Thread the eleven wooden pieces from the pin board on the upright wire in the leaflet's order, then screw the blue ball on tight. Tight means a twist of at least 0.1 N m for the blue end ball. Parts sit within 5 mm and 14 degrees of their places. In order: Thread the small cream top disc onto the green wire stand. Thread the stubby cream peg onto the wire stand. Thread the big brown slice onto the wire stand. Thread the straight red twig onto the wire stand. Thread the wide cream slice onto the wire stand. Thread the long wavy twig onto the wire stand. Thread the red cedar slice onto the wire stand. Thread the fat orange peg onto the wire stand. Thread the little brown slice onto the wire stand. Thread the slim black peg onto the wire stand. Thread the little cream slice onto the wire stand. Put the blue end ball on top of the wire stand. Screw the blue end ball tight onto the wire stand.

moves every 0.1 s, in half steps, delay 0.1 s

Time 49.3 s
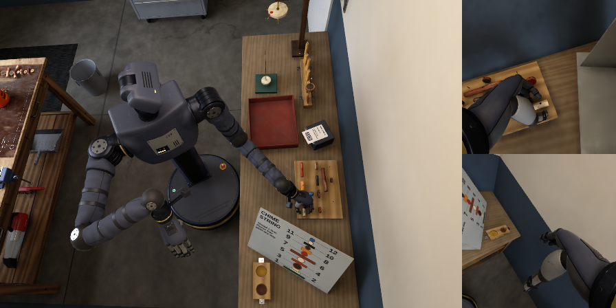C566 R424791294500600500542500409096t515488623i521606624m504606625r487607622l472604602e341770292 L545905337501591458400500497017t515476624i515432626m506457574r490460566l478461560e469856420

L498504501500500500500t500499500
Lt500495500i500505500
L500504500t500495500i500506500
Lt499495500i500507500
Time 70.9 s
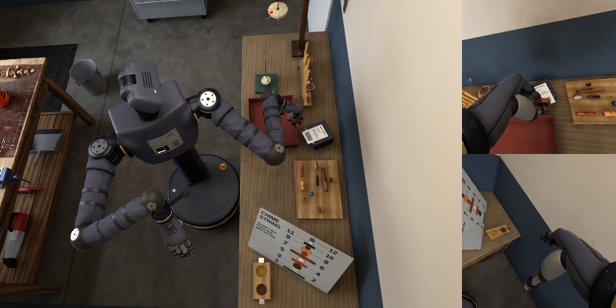C566 R424791294500600500542500409096t515488623i521606624m504606625r487607622l472604602e341770292 L538852438514591460405501468000t515464624i516444625m507454563r490457556l478458551e511798376

L470460594500492502500
L468460593500492500500e550494600
L468460593500494500500e554462609
L470460594500494500500e548440616
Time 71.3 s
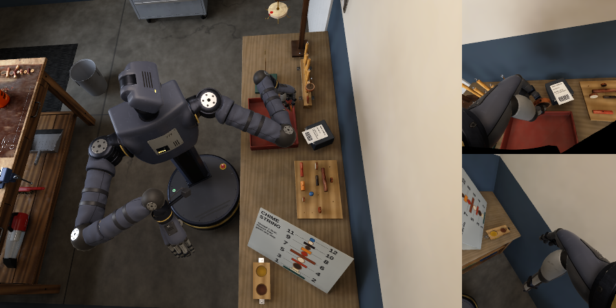C566 R424791294500600500542500409096t515488623i521606624m504606625r487607622l472604602e341771292 L531843459516591461407500463000t515464624i516444625m507454563r490457556l478458551e523796398

L470460594500494500500e538430616
L468460591500494500500e525434613
L468460591500494500500e511444610
L468460593500492500500e499452607
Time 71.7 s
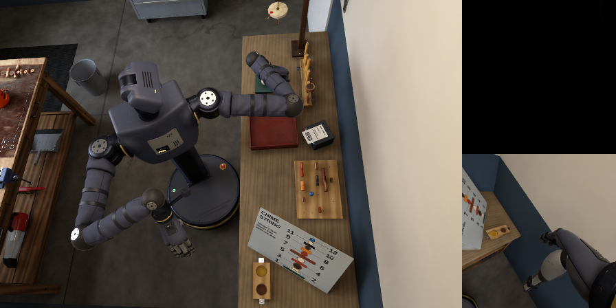C566 R424791294500600500542500409096t515488623i521606624m504606625r487607622l472604602e341771292 L524835480518591462409500458000t515464624i516444625m507454563r490457556l478458551e528782424

L468460593500492500500e493464599
L468464593500492500500
L468468593500494500500
L469474589502496500500
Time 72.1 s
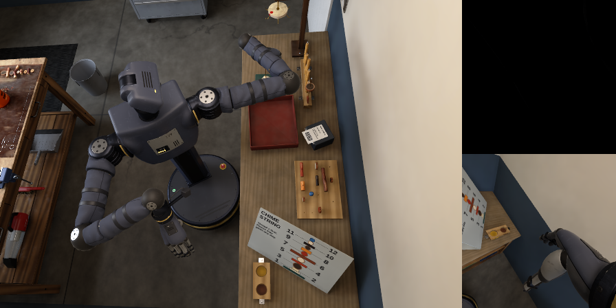C566 R424791294500600500542500409096t515488623i521606624m504606625r487607622l472604602e341771292 L517826501520590462411500454000t515464624i516444625m507454563r490457556l478458551e525777445

L472484584
L473492580
L473500580
L473502580500498500500
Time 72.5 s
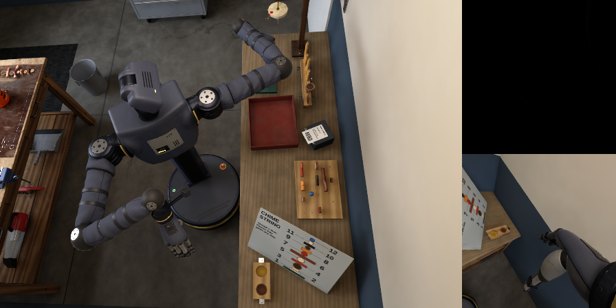C566 R424791294500600500542500409096t515488623i521606624m504606625r487607622l472604602e341771292 L511825519520591463412500453000t515464624i516444625m507454563r490457556l478458551e518777463

L474502574
L480502557
L487502538
L493500519
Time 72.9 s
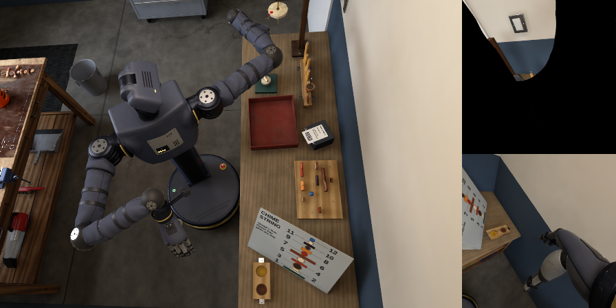C566 R424791294500600500542500409096t515488623i521606624m504606625r487607622l472604602e341771292 L506825533520590462412500452000t515464624i516444625m507454563r490457556l478458551e510776474

hold
hold
hold
hold
